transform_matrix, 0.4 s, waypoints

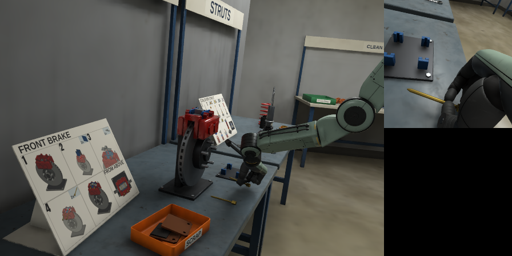R 623 12 741, 33 0 -94, -1 -100 0, 0, tips 22 45 128, 25 63 131, 8 53 80, -13 50 71. Base. Camera -88 1060 1241, 69 -69 -22, -69 -71 9
matrix: 0.943 -0.008 0.334 0.623 -0.007 -1.000 -0.005 0.012 0.334 0.002 -0.943 0.741; gripper: 0.000; thumb: 0.022 0.045 0.128; index: 0.025 0.063 0.131; middle: 0.008 0.053 0.080; ring: -0.013 0.050 0.071
base: 0.000 0.000 0.000

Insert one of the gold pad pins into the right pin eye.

matrix: 0.942 -0.009 0.335 0.624 -0.007 -1.000 -0.006 0.012 0.335 0.003 -0.942 0.761; gripper: 0.001; thumb: 0.023 0.048 0.127; index: 0.025 0.060 0.129; middle: 0.008 0.054 0.080
